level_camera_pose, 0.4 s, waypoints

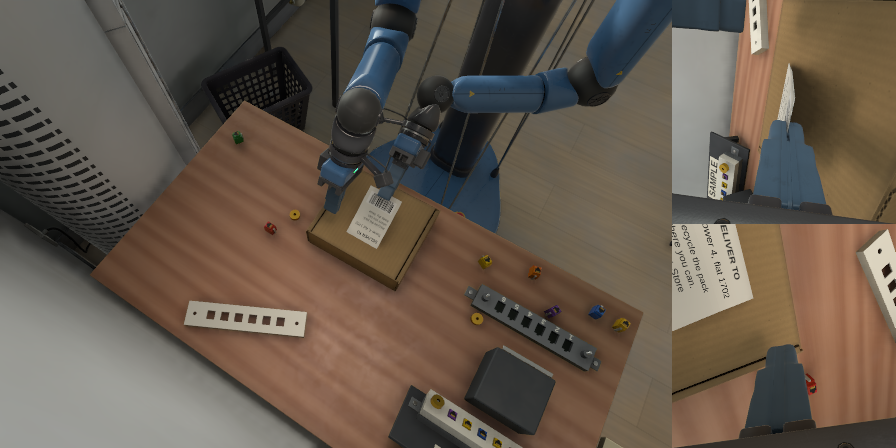R -14 801 394, -21 92 -34, -48 -40 -78, 0. L 99 821 431, -44 50 -74, 26 86 43, 0. Base. Camera 944, -1 92 40, 100 1 0
R496700349479592466452460422000 L525705358456550426526586543000 B500500500

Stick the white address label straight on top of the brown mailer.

R509708339484595473451469419000 L526714360455551426526586543000
